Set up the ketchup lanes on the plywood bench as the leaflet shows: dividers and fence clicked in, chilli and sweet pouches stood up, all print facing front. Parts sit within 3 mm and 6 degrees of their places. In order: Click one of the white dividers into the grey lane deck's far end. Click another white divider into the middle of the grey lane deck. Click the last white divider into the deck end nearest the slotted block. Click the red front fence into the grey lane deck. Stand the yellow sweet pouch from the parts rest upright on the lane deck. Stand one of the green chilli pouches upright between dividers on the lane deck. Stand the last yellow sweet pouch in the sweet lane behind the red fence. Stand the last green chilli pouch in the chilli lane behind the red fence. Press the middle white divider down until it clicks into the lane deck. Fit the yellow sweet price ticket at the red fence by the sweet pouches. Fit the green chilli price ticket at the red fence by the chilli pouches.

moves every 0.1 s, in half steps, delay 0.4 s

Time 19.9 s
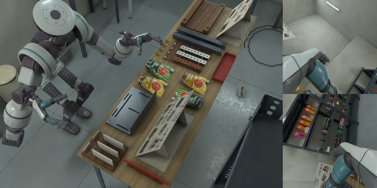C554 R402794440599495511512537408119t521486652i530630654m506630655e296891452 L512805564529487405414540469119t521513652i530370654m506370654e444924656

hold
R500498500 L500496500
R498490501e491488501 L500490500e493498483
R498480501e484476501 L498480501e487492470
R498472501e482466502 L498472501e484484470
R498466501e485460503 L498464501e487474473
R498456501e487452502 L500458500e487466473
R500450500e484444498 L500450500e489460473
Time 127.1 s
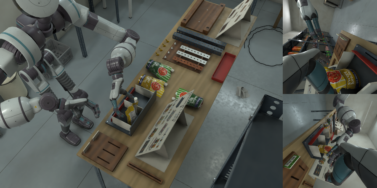C554 R431826448566552446563499577034t521531653i530585654m505585654e274791415 L477838476560571463548505588119t521514652i530371653m506370654e477841620

L500502500
R500502500
R500504500e499504503 L500504500e495488507
R500504500e498506508 Le491480512
Re495506512 L500502500e486472515
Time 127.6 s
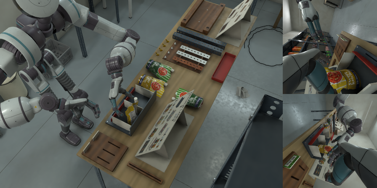C554 R431826448566552446563499577034t521531653i530585654m505585654e274791415 L477837476560571463548505588119t521514652i530371653m506370654e477841619

R498508501e496508514 Le481472515
Re495504515 Le479464516
Re494502517 Le476460518
R498504501501500502500e495500519 Le474456519
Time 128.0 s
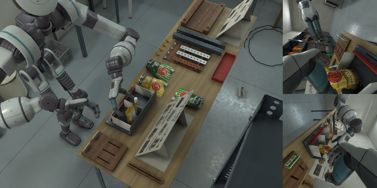C554 R431826447566552446563499577034t521531653i530585654m505585654e274791416 L477837476560571463548505588119t521514652i530371653m506370654e477838620

Re493498520 Le473454518
R498502501e495496519 Le475456517
Re494494517 L498502501e477458513
R498500501e496494516 L498500501e481462511
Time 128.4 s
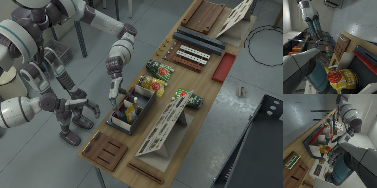C554 R431827447567552446563499577034t521531653i530585654m505585654e273792419 L477838476560571464548505588119t521514652i530371653m506370654e473831624

R500498500e495494512 Le484468509
R500498500e498496508 L500498500e487476505
R500498500500500500500e499496505 Le493488504
hold
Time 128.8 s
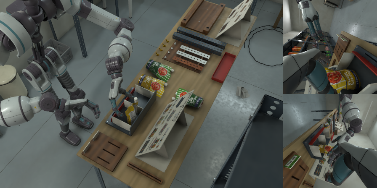C554 R431827447567552446563499577034t521531653i530585654m505585654e272792423 L476838476560571464548504588119t521514652i530371653m506370654e468822627

R500500500
hold
hold
hold
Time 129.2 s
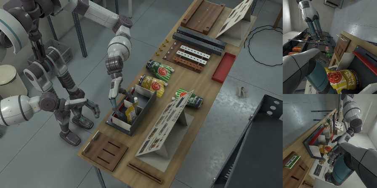C554 R431826448567552447563499577034t521531653i530585654m505585654e271791425 L476837476560571463548505588119t521514652i530371653m506370654e465817628

L493480508
L488462523
L499458551501500502500
L517470578502500503500
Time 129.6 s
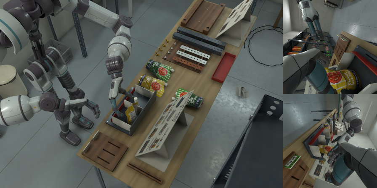C554 R431826448566552447563499577034t521531653i530585654m505585654e271791425 L476837476560571463548505588119t521514652i530371653m506370654e465817628

L533484594503500505500
L543494600503500505500
L549502601504498507500
L548502599504498507500
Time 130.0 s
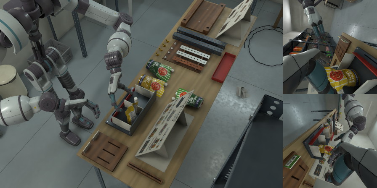C554 R431826447567552447563499577034t521531653i530585654m505585654e271791425 L476831483559572464548504588119t521514652i530371653m506370654e466815632

L548502599505500504500
L548500599505500504500
L548500599505500504500
L548502599504500507500
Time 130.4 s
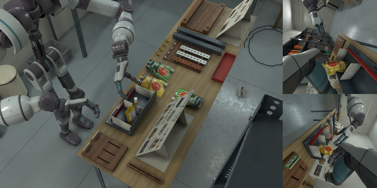C554 R431826448567552447563499578034t521531653i530585654m505585654e271791425 L484830503557575466547505588119t521514652i530371653m506370654e467807652

L550504598504500507500
L551504597505498509500
L552506595507498508500
L554510594508500509500
